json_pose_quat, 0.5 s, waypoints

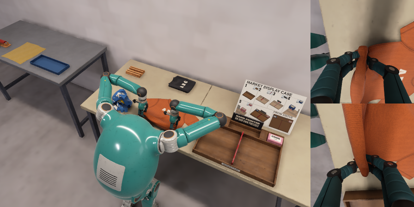R 356 -135 867, 1 0 -100, 100 1 1, 1, tips 0 -9 144, 12 9 145, -12 9 145. L 359 122 867, 2 0 -100, 100 1 2, 4, tips 0 11 143, 12 -11 145, -12 -10 145. Base. Camera -626 -549 2176, 61 35 -71, 49 -87 -1
{"right": {"position": [0.356, -0.135, 0.867], "rotation": [0.004, 0.704, 0.711, 0.004], "gripper": 0.001, "thumb": [0.000, -0.009, 0.144], "index": [0.012, 0.009, 0.145], "middle": [-0.012, 0.009, 0.145]}, "left": {"position": [0.359, 0.122, 0.867], "rotation": [0.007, 0.705, 0.710, 0.004], "gripper": 0.004, "thumb": [0.000, 0.011, 0.143], "index": [0.012, -0.011, 0.145], "middle": [-0.012, -0.010, 0.145]}, "base": [0.000, 0.000, 0.000]}

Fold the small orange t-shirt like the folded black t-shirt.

{"right": {"position": [0.363, -0.137, 0.933], "rotation": [0.024, 0.704, 0.710, 0.025], "gripper": 0.000, "thumb": [0.000, -0.004, 0.142], "index": [0.012, 0.006, 0.144], "middle": [-0.012, 0.006, 0.144]}, "left": {"position": [0.358, 0.122, 0.932], "rotation": [0.027, 0.704, 0.709, 0.023], "gripper": 0.000, "thumb": [0.000, 0.008, 0.142], "index": [0.012, -0.008, 0.144], "middle": [-0.012, -0.008, 0.144]}}
